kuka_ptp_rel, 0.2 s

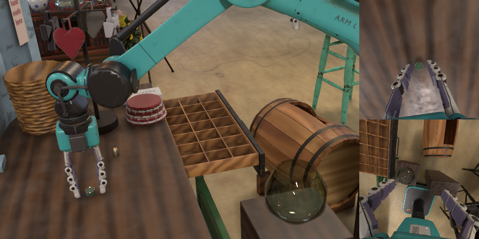R joints -28 41 109 0 90 28, 601 120 883, 0 0 -100, 0 -100 0, 116. L joints 67 63 126 0 90 -67, 297 807 693, 0 0 -100, 0 -100 0, 42. Torso joints 36. Camera -592 728 1285, 88 -14 -46, -20 -98 -9

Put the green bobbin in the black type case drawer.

L: GRIP(2.3)
